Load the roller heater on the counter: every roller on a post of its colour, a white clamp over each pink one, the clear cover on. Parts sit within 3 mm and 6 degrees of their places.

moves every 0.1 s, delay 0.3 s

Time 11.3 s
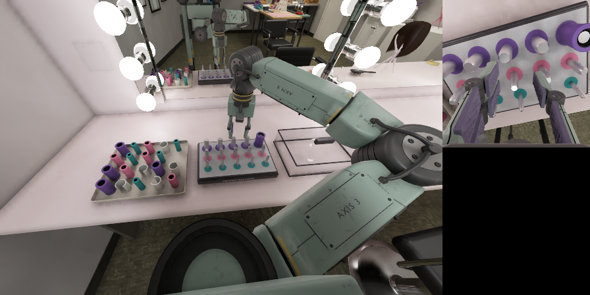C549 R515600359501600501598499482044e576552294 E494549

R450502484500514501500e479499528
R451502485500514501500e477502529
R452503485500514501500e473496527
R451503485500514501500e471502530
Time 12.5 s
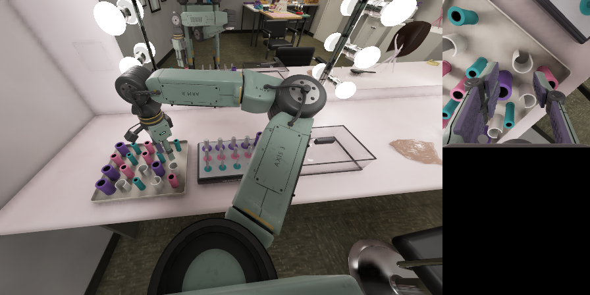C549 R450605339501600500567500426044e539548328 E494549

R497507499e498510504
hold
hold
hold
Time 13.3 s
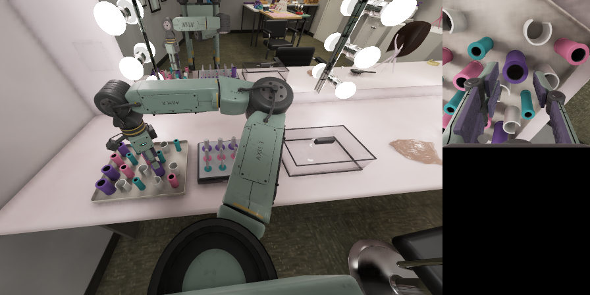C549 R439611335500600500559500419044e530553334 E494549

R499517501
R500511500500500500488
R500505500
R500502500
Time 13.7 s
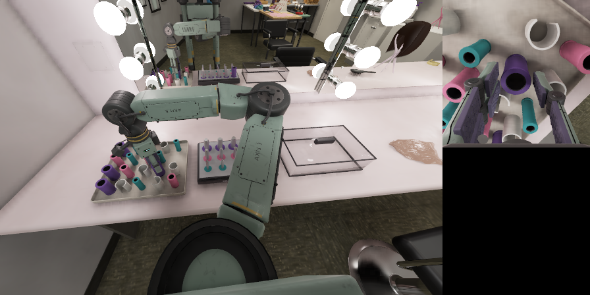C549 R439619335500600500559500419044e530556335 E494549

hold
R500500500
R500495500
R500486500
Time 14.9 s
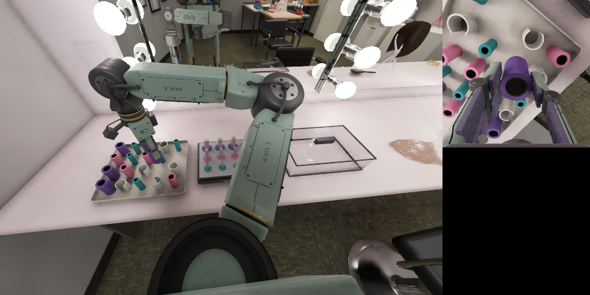C549 R444598337499600501568501427036e533549332 E494549

R550498517500484499500e537501475
R550499517500484499500e536504474
R551500517500484500500e533500471
R550500517500485499500e530499471
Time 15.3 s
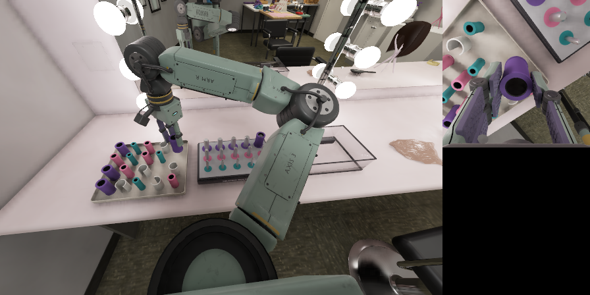C549 R465592344500600500583501445036e548551324 E494549

R550500517500485499500e526495470
R550501518500484499500e523501473
R550500517500484500500e520500474
R549500517500484500500e517497474
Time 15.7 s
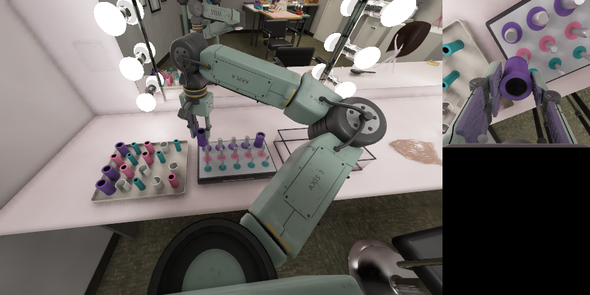C549 R487592352500600500594500466036e563552312 E494549

R550499517501484499500
R548501516501485499500e512503482
R546503516500486499500e509496482
R540505513500487499500e507500487
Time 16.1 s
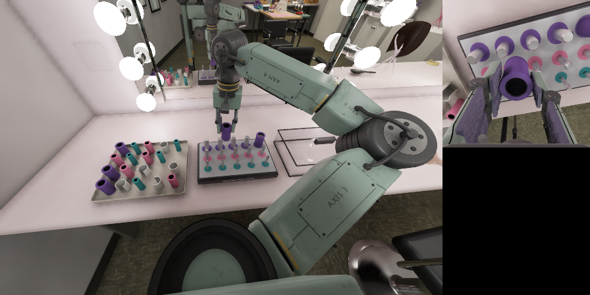C549 R509591360499600500599501489036e572551300 E494549

R526508509500492500500e506507493
R512510505500497500500
R504507502
hold
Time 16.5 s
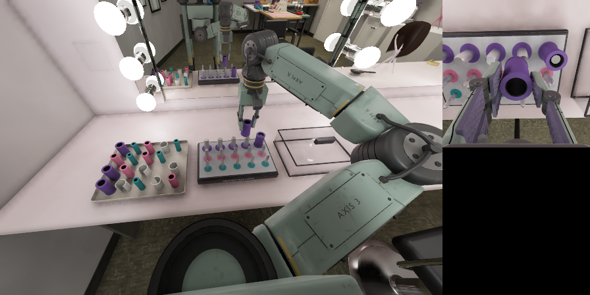C549 R527593366500600500600500509036e577552294 E494549

hold
hold
hold
R499504500
R499510500
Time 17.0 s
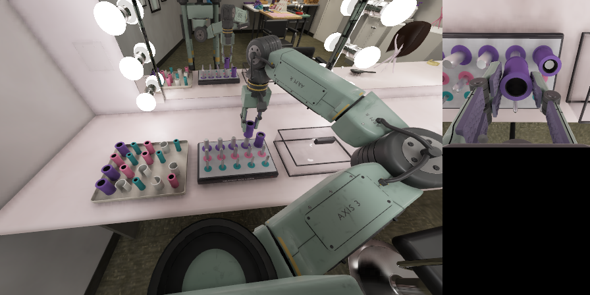C549 R529596367500600500599500511036e578554293 E494549

R499516500
R500520500
R500525500
R500526500501500500500
R501521500
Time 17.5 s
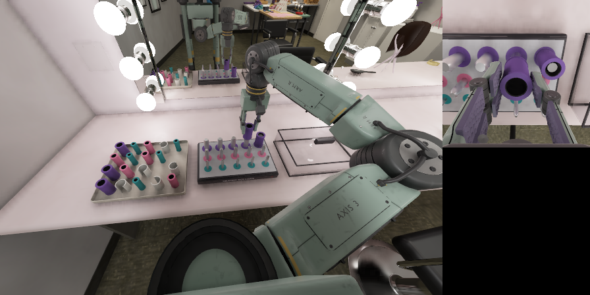C549 R529600367500600500599500511036e578556293 E494549

R500514500500500500510
R500507500500500500508
hold
hold
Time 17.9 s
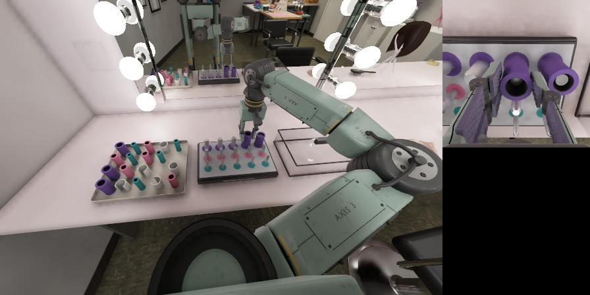C549 R529610367500600500599500511036e580562293 E494549

hold
hold
R500496500
R500490500
R500482500
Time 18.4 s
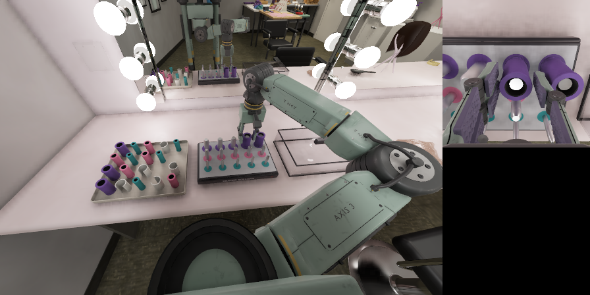C549 R529612367500600500599500511044e580562293 E494549

R497476500
R482476499
R465482499
R454492498
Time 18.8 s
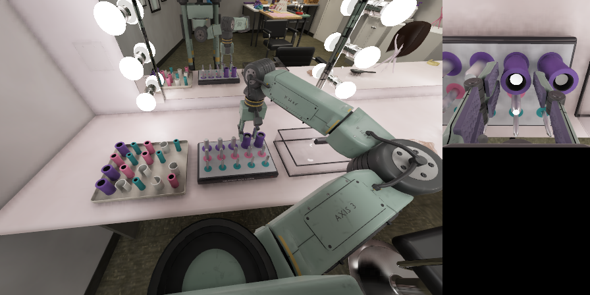C549 R529608367500600500599500511044e579560293 E494549

R449499498
R448502498
R447503498
R448503498
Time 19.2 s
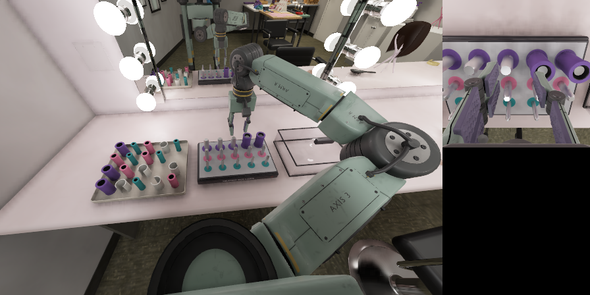C549 R516600366500600501599500511044e574555299 E494549

R446503498e471492528
R448502498e470492526
R446502498e467494527
R447503498e465496526
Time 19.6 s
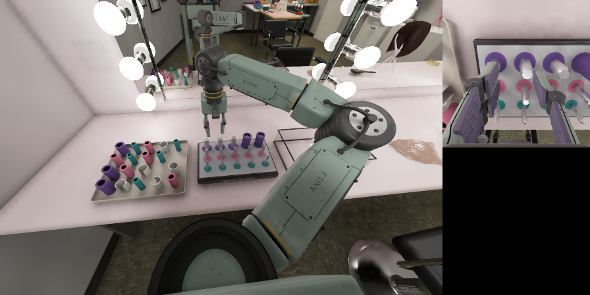C549 R492601365500600500599499511044e564553311 E494549

R447503498e462497525
R448503498e462498522
R447503498e459498521
R448503498
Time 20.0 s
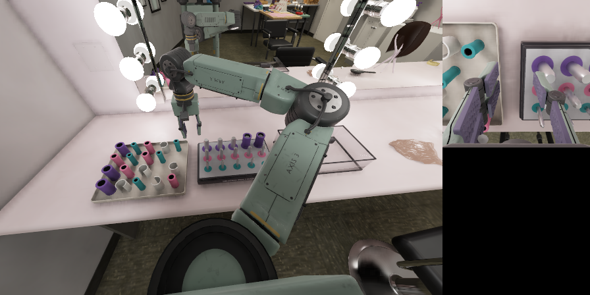C549 R469602364501600500599499511044e549550323 E494549

R448503498
R448503498
R446503498
R448503498
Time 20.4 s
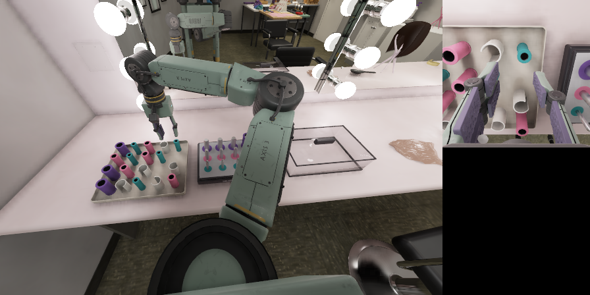C549 R446604363501600500599499511044e530549333 E494549

R447503498
R447503498
R447503498
R453506499
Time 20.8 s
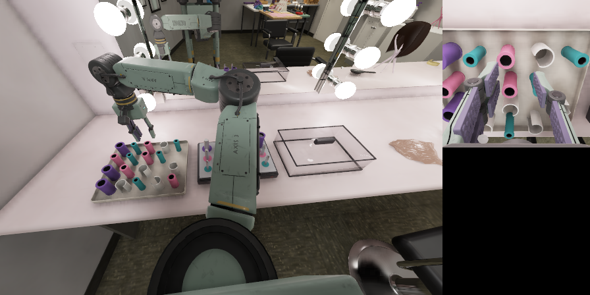C549 R422605362501600500599499511044e509550338 E494549

R459509499
R475512500
R489511500
R497507501
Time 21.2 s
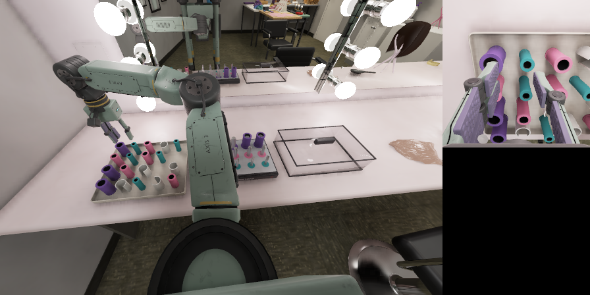C549 R400607361501600500599499511044e487552338 E494549

hold
hold
R501500500
R501501500
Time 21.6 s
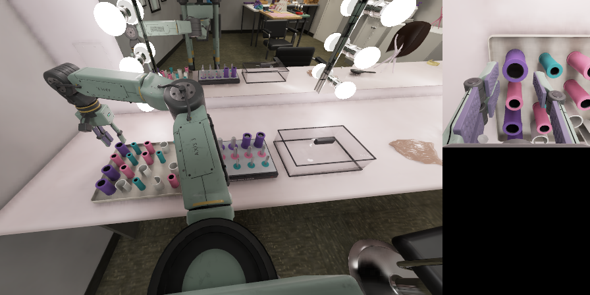C549 R393611360500600500599500511044e480555338 E494549

R500506501
R499511501
R499518500
R500521500
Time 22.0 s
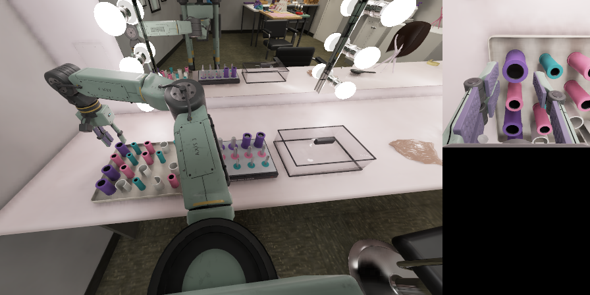C549 R393611360500600500599500511044e480555338 E494549

R500518500
R500511500500500500488
R500505500
hold
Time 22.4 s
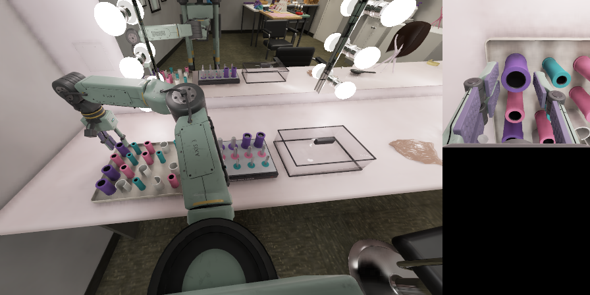C549 R393618361500600500599500511044e480559339 E494549

hold
hold
R500494500
R500485500
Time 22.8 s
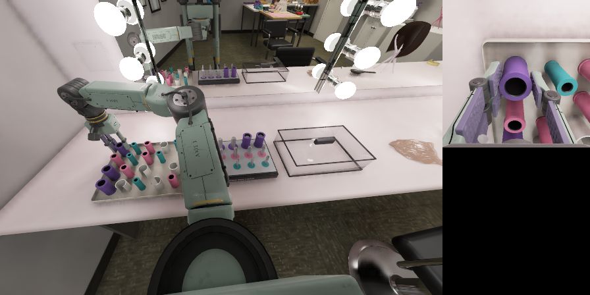C549 R393621361500600500599500511036e480560339 E494549

R500472500
R502460500
R509454500
R519454501
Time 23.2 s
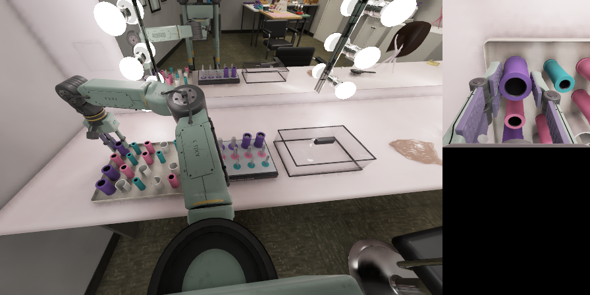C549 R393618361500600500599500511036e480559339 E494549

R533462501
R545474501
R552486502e550487498
R554493502
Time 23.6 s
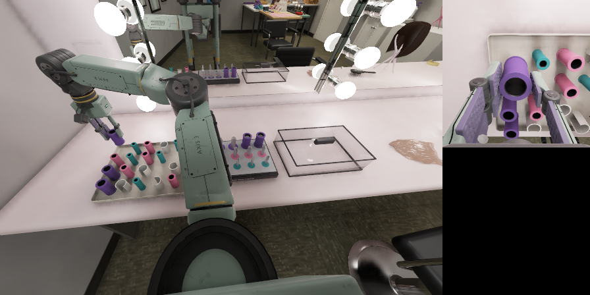C549 R397600361500600501599500511036e483550337 E494549

R554498501
R554500501
R554501502
R554501502
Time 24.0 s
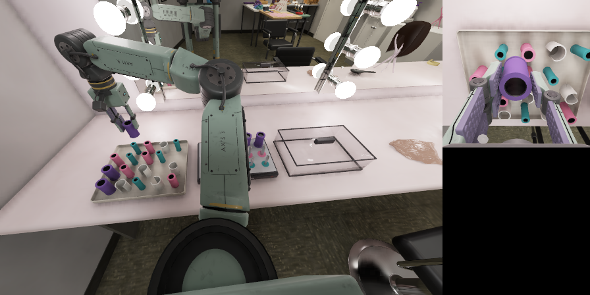C549 R418591362500600501599500511036e504544336 E494549

R555501502
R555501502
R555501502
R554500501e541503478
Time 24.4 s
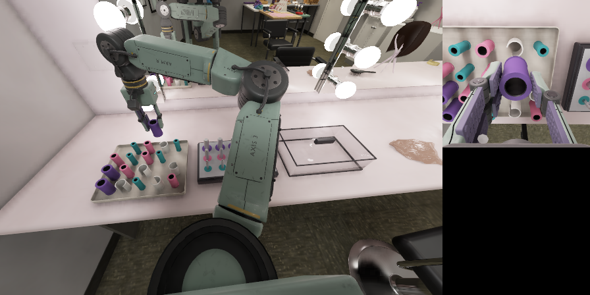C549 R442591362500600501599500511036e526544332 E494549

R554500501e539503476
R553500502e536505476
R555501502e534507475
R555500502e532507473
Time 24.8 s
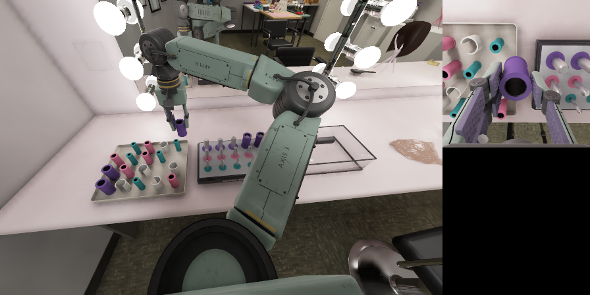C549 R466591363500600501599500511036e546546323 E494549

R553500502
R553500502
R550503501
R543506501
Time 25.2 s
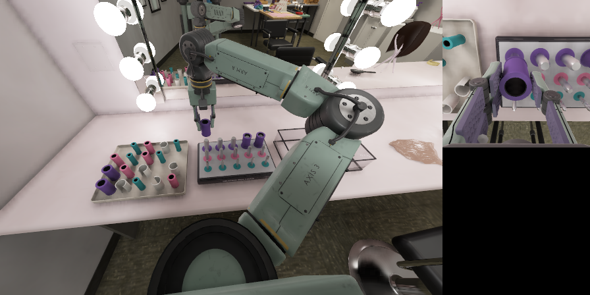C549 R489592364499600501599500511036e562549312 E494549

R529509501
R513510500
R504507500
hold
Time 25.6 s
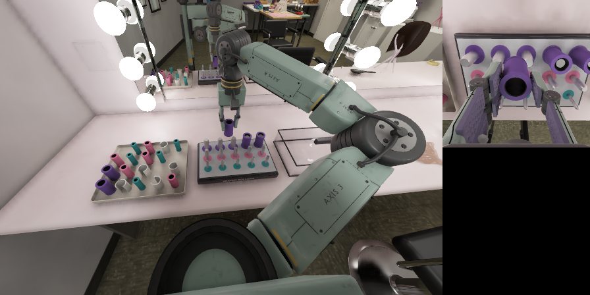C549 R511593365499600500599501511036e572554301 E494549

hold
hold
R500504500
R500510500
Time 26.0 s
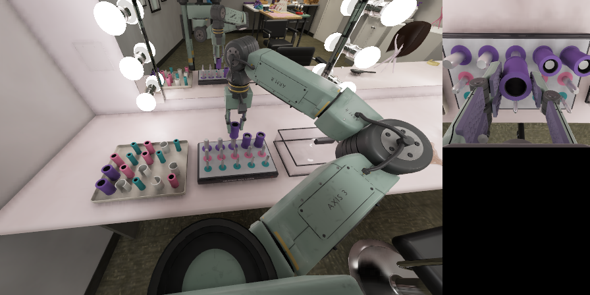C549 R515596365500600500599500511036e574555300 E494549

R500516500
R500520500
R500525500
R500526500
R500521500
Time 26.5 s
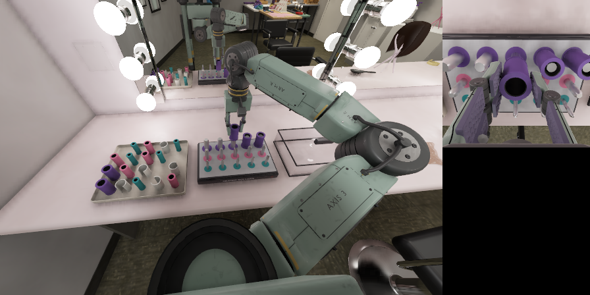C549 R515600365500600500599500511036e575557300 E494549

R500515500500500500510
R500507500500500500508
hold
hold
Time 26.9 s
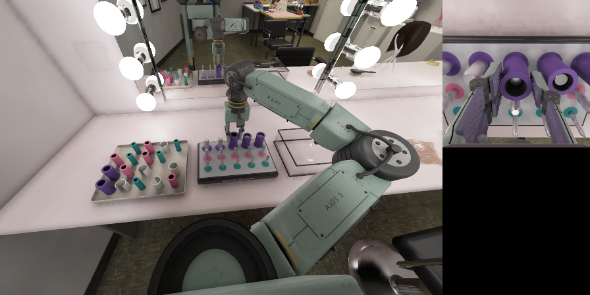C549 R515610365500600500599500511036e576563300 E494549

hold
hold
R500496500
R500490500
R500482500
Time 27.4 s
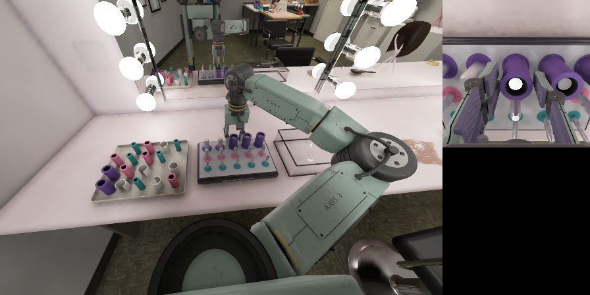C549 R515612365500600500599500511044e576563300 E494549

R498476499
R483476493
R467483487
R456491482
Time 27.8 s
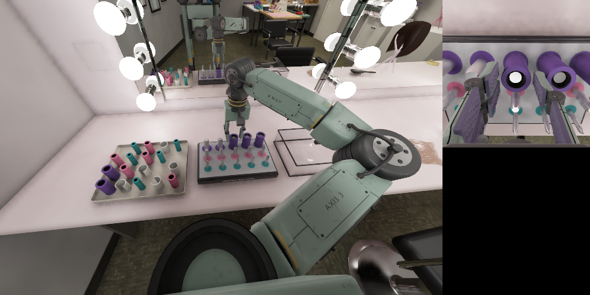C549 R515606365500600500599500511044e576561300 E494549

R453500480e484489517
R450503480e481489520
R449504479e478491522
R450504479e476492523
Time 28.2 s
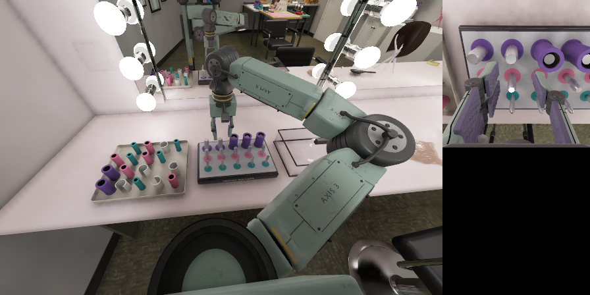C549 R500600359500600500599500511044e572556304 E494549

R450504479e473492524
R449503479e469492525
R451503480e467491523
R451503480e464491522
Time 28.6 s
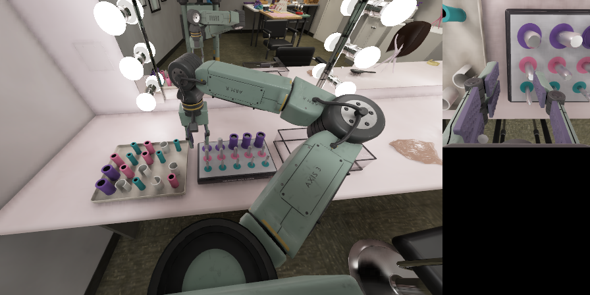C549 R478602349501600500599499511044e562551313 E494549

R450503479e461494523
R450503480e458508527
R449503480e455509526
R451503480
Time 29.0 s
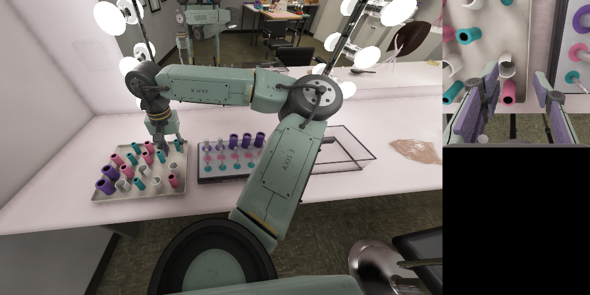C549 R456603340501600500599499511044e547547323 E494549

R450502479
R451503480
R450503480e449505511
R449503479e447514511
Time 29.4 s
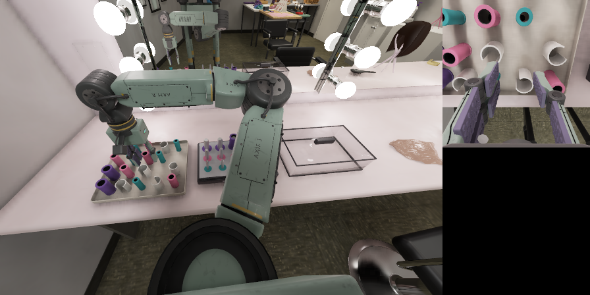C549 R434604331501600500599499511044e527548334 E494549

R451504479e448511506
R456506482
R462509484
R474511490
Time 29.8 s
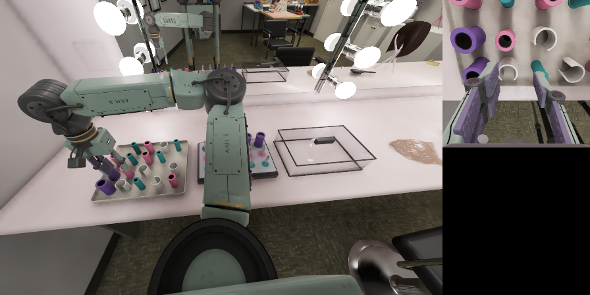C549 R412606322501600500599499511044e503550338 E494549

R488512496
R497507499
hold
hold
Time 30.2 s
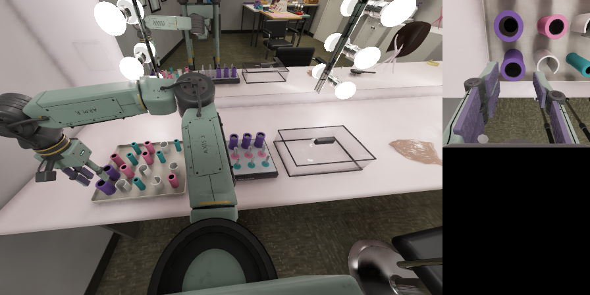C549 R398610316501600500599499511044e486552338 E494549

R500505501
R499511501
R500518501
R500521501
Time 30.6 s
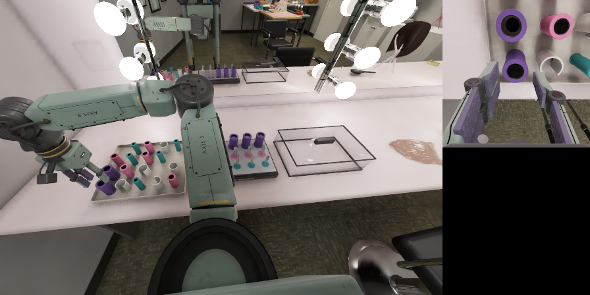C549 R397611316500600500599500511044e485553338 E494549

R500518500
R500511500500500500488
R500505500
R500502500
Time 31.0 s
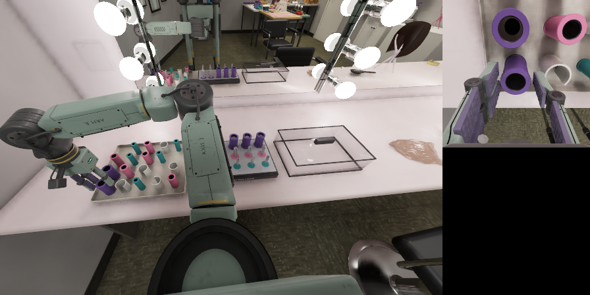C549 R397619316500600500599500511044e485556339 E494549

hold
R500500500
R500494500
R500485500
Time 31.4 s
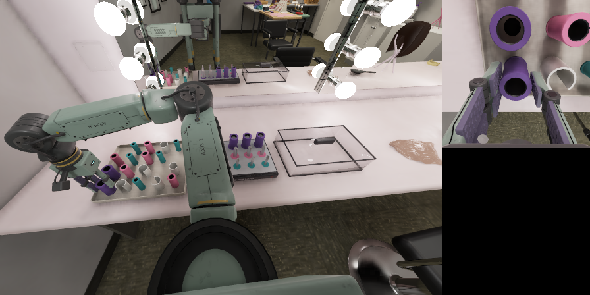C549 R397621316500600500599500511036e484557339 E494549

R501471500
R502459501
R509452505
R519453509
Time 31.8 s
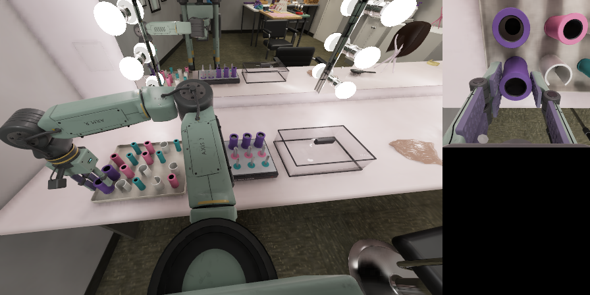C549 R397617316500600500599500511036e485556339 E494549

R532464514
R542477518
R548487522
R550494523
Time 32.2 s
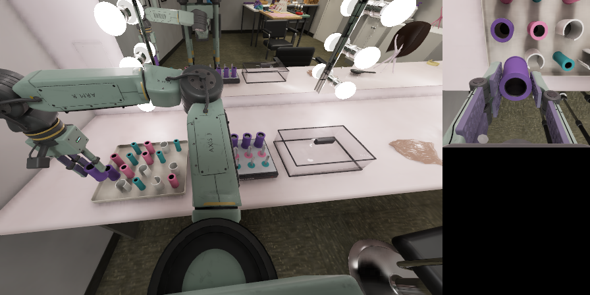C549 R403597319500600500599500511036e490547337 E494549

R551499523
R550501523
R550501523
R551500523
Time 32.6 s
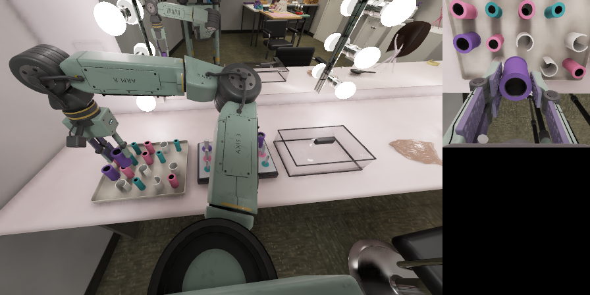C549 R424591328500600500599500511036e510546337 E494549

R550500523
R551500523e544501479
R550501523e542493474
R549500522e537499476
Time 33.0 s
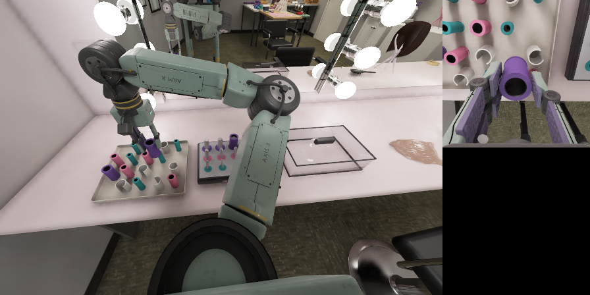C549 R446592339500600500599500511036e532551333 E494549

R549500522e534505477
R551501524e532496472
R550500523e528495473
R548499522e524503478
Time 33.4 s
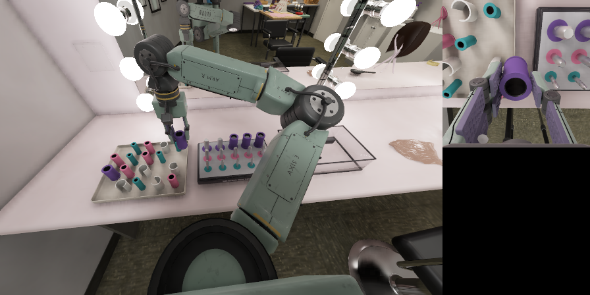C549 R468592349500600500599500511036e550552323 E494549

R547503521e520509482
R540506518e515502483
R526508512e509492485
R513509506e505493491
